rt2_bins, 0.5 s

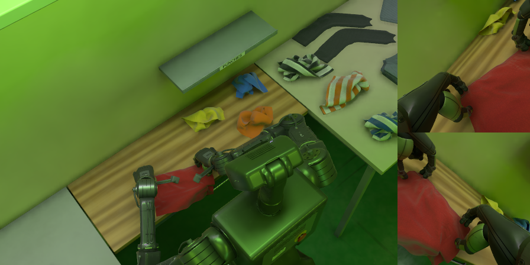R 417 -68 825, 6 -1 -100, 100 -7 6, 35, tips 15 22 125, 24 72 125, 6 72 125, -10 40 66, -22 39 60. L 497 124 823, 6 -4 -100, -92 39 -7, 36, tips 15 -21 125, 24 -72 125, 6 -72 125, -10 -41 66, -21 -39 59. Base. Camera -325 439 2433, 46 -31 -83, -62 -79 -5

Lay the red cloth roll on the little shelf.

0 128 128 121 128 128 128 160 128 128 128 128 128 128 128 128 128 128 128 128 128 128 128 128 128 122 128 128 128 160 128 128 128 128 128 128 128 128 128 128 128 128 128 128 128 128 128 128
